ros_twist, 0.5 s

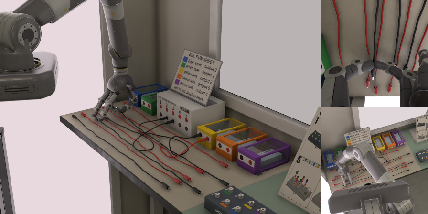R 389 461 807, -4 -1 -100, -90 -43 4, 0, tips 0 -14 157, 30 112 167, 0 8 159, -30 113 166. Base. Camera 293 -1493 1590, 13 92 -36, 99 -14 -1

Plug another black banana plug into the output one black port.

twist: {linear: {x: 0.000, y: -0.001, z: 0.019}, angular: {x: 0.00, y: 0.00, z: 0.00}}
gripper: {position: 0.000}
thumb: {thumb_x: 0.000, thumb_y: 0.000, thumb_z: 0.000}
index: {index_x: 0.000, index_y: -0.020, index_z: 0.010}
middle: {middle_x: 0.000, middle_y: 0.000, middle_z: 0.000}
ring: {ring_x: 0.000, ring_y: -0.024, ring_z: 0.012}
cmd_vel: {linear: {x: 0.000, y: 0.000}, angular: {z: 0.000}}
